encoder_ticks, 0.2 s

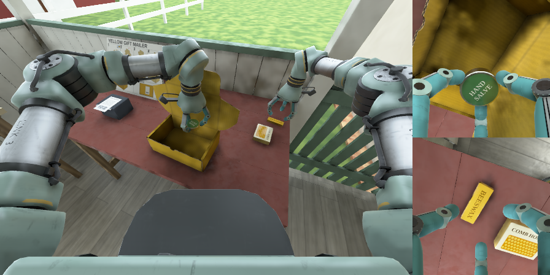R joints 101 31 -120 46 -95 95 16, 643 -360 74, 0 0 -100, -82 57 0, 66, tips 0 -41 147, 35 20 147, -36 20 147. L joints 99 19 -90 97 -125 114 74, 504 54 136, 10 6 -99, 82 56 12, 48, tips 0 30 146, 28 -17 146, -29 -17 146. Torso joints 258. Base. Head 0 49. Camera 102 -1 512, 66 0 -75, 0 -100 0
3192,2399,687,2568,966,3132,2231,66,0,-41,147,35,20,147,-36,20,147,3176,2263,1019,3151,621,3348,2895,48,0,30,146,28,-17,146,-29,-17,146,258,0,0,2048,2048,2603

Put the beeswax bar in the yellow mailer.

3193,2399,687,2568,966,3132,2232,66,0,-41,147,36,21,147,-36,21,147,3169,2247,1021,3141,616,3343,2906,33,0,17,142,10,-7,139,-12,-7,140,258,0,0,2048,2048,2602
